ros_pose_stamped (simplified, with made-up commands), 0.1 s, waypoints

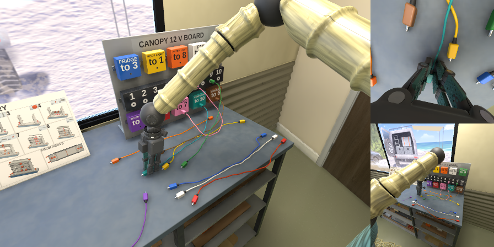R 746 -92 872, 1 16 -99, -100 2 -1, 14. Camera 231 162 1439, 64 -54 -55, -66 -75 -3
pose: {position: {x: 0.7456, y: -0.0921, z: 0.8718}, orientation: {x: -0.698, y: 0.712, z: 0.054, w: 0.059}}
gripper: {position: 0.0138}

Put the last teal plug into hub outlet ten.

pose: {position: {x: 0.7488, y: -0.1036, z: 0.9586}, orientation: {x: -0.620, y: 0.780, z: 0.047, w: 0.066}}
gripper: {position: 0.0000}
